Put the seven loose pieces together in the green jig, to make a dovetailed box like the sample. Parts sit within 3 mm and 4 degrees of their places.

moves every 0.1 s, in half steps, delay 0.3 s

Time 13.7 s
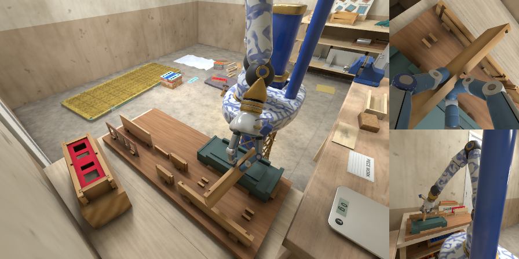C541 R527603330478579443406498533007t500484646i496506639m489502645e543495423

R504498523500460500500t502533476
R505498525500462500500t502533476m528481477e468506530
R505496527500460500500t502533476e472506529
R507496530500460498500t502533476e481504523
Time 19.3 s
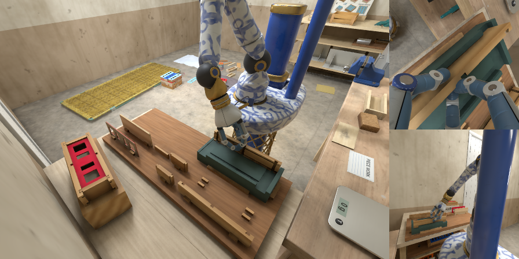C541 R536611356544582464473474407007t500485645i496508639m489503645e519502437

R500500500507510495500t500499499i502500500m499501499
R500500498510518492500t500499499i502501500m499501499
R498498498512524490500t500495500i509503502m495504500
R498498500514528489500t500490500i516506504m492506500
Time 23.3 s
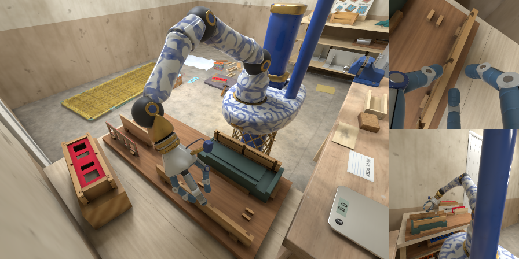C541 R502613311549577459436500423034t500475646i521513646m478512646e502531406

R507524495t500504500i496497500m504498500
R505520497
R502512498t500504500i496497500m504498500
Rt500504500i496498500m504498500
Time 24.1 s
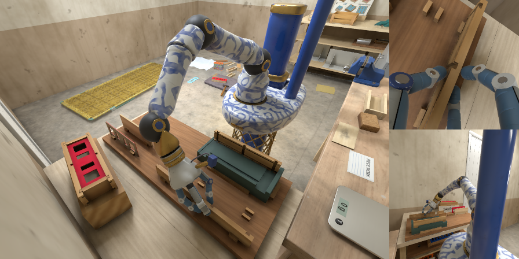C541 R505621309549577458435500424022t500481646i516509647m483510647e501536403

Ri496497500m504497500
Ri495497500m504497500
Ri495497500m504497500
Ri495497500m505497500
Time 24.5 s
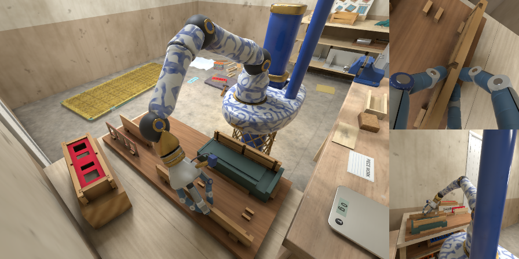C541 R505621309549577458435500424016t500480647i512507647m487507647e501536403

Ri499499499m505497499
Rm506497499
Rt500506498i492495496m507496496
Rt500516493i480488487m518489487
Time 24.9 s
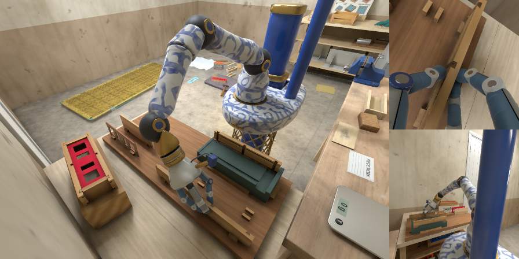C541 R505621309549577458435500424011t500479647i508505648m491505647e501536403

Rt500524487i471483476m526484476
Rt500525486i470483474m528483474
Rt500525486i471483474m528483474
hold
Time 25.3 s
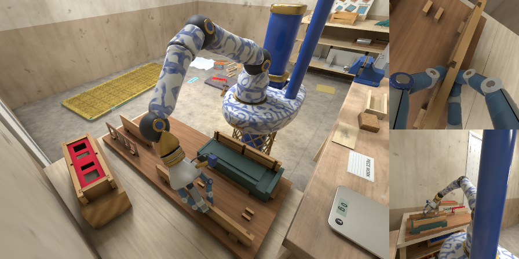C541 R505621309549577458435500424006t500481646i506503646m495504646e501536403

hold
R500482500
R500464500
R502444502e508476514
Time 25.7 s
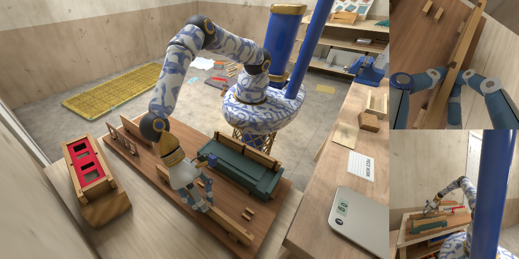C541 R505621309549577458435500424005t500481646i505503646m495503646e501536403

R505430507
R514426525
R524430545
R536450566
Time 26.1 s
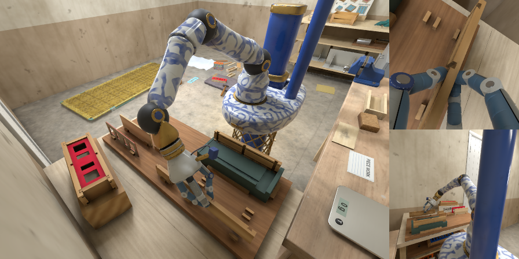C541 R505613309549577458435500424004t500481646i505503646m495503646e502532404

R544472580
R547490584500498498500
R547502586
R540514577
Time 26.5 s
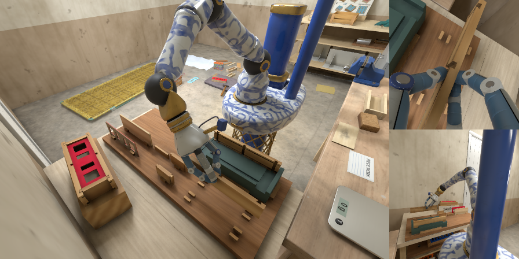C541 R510600320548577458435499424004t500481646i505503646m495503646e507519414

R533520561
R524520543
R517516528
R508510514
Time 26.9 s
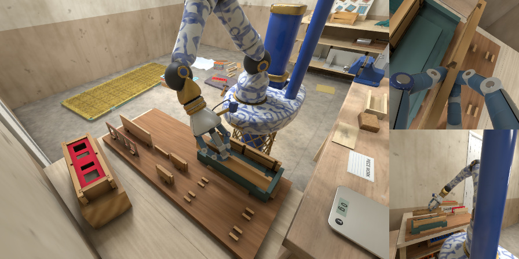C541 R519602337548577458435499424004t500481646i505503646m495503646e513509427

hold
hold
hold
R502508500503498496500
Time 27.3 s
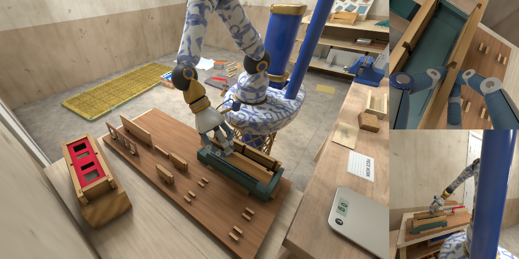C541 R522605342549577458435500424004t500481646i505503646m495503646e514508430

R502516500
R500518500501500496500
R500516500
R500512500
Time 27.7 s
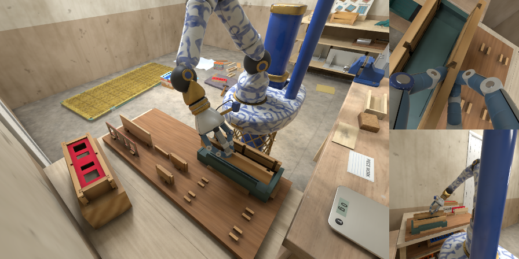C541 R522606342550576460436502423004t500481646i505503646m495503646e513508430

R500510498
R503508496
R503506494
R501506496
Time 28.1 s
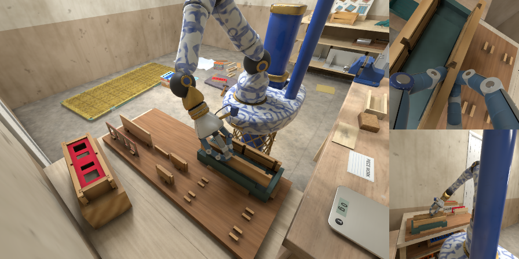C541 R522609342551576459436502423004t500481646i505503646m495503646e510511429

R500508498
R500508500
R502508500
hold
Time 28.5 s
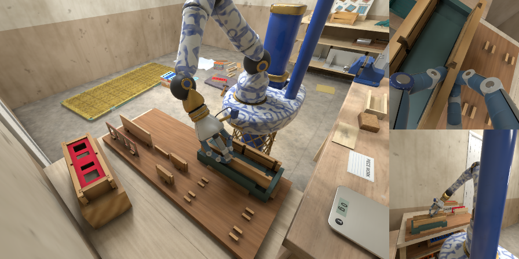C541 R522611342551576459436502423004t500481646i505503646m495503646e509512428

hold
hold
Rt500513494i484491489m515491489
Rt500500501i499500500m501500500
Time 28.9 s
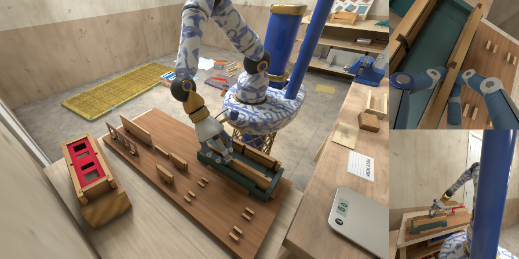C541 R523612342551576459436502423006t500481646i505504646m494504646e509512428

Rt500499500i501500500m499500500
Rt500498500i501500500m499500500
Rt500498499i501500499m499500499
Rt500498499i502501499m498501499
Rt500494500i509505500m491505500
Rt500494500i511506500m489506500
Rt500496501
Rt500501501i506503501
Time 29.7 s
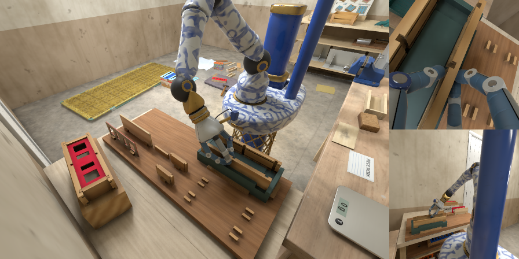C541 R523612342551576459436502423011t500478646i507505646m492505646e509512428

R500498502t500503500m496502501
R502496502t500504500m496501502
R502496502t500504500m496501502
Rm496501502
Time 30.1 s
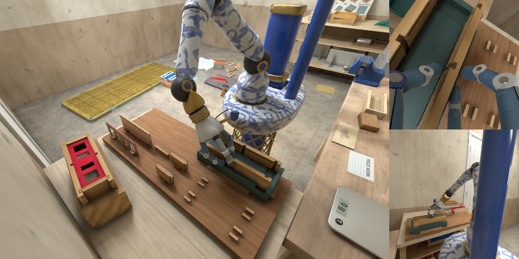C541 R523612342551576459436502423028t500473647i517510646m484510645e509512428

Rt500502500
hold
hold
R498482502
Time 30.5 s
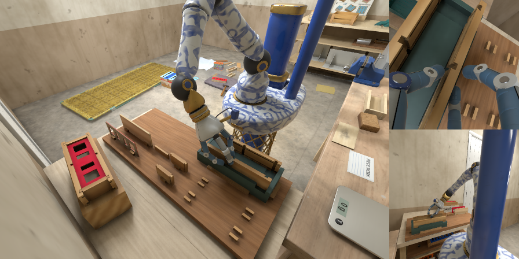C541 R523611342551576459436502423027t500478647i519511647m482511647e509512428

R495464503t500498500i502501500m494501501
R491444506502498502500m497501500
R482438507505498507500t500498500i502501500m499501499
R462454507513500515500m501500499
R444478508520500522500
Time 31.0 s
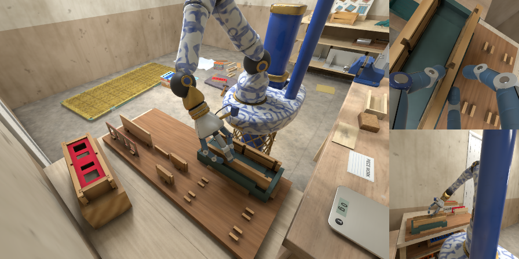C541 R522607342551576459436502423029t500478647i519511647m479512648e511510429

R435494508523500527500
R435500508523500529500
R435506508523500531500
R433512508525500531500
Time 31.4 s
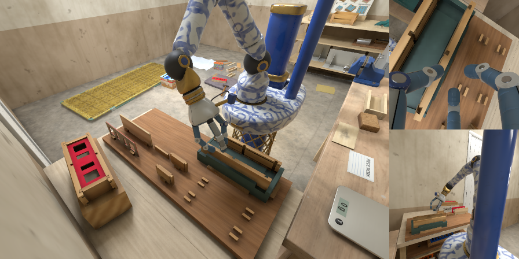C541 R515598344543584466436502423033t500476647i521512647m478512647e519504428

R433520508525500529500
R433528508525500529500
R439532509521500528500
R448530506518500524500
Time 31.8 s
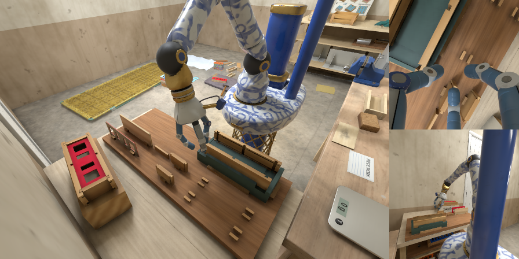C541 R500600346524595481436501423033t500476647i521512647m478512647e521504422

R462522505513500519500
R475516503510500514500
R487508502
hold
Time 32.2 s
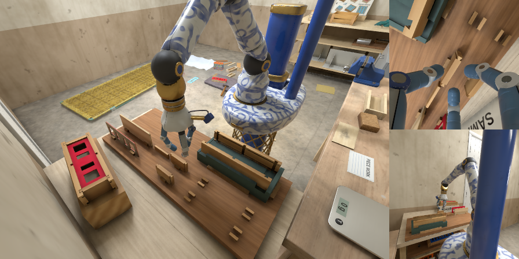C541 R487606348506600496436501423033t500476647i521512647m478512647e520508414

hold
hold
R502516500
R502534498
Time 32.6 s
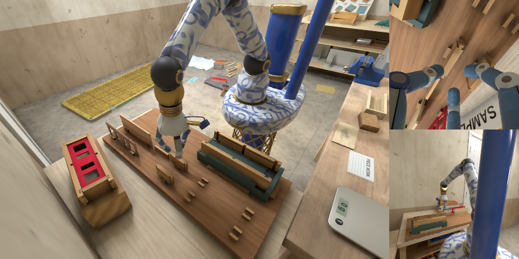C541 R483608348500600500436500423033t500476647i521512647m478512647e520509412

R500544498
R500544498t500503500i497498500m503499500
R500536500t500505500i495497500m505498500
R502528500t500505500
